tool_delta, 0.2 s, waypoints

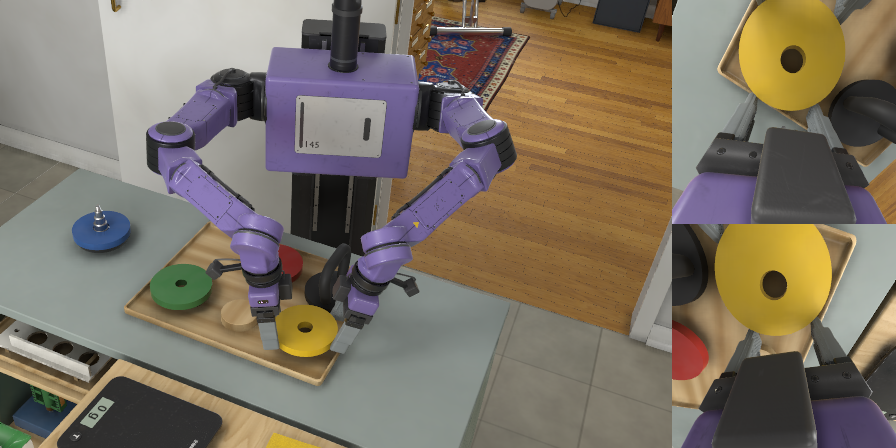R -59 991 1002, 13 99 0, 2 0 -100, 72. L 64 994 1005, -33 94 0, -2 -1 100, 72. Base. Camera 1040, 4 60 80, 100 -6 0

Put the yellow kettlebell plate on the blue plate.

R516496448500503499495 L527505452500504500496 B500500500
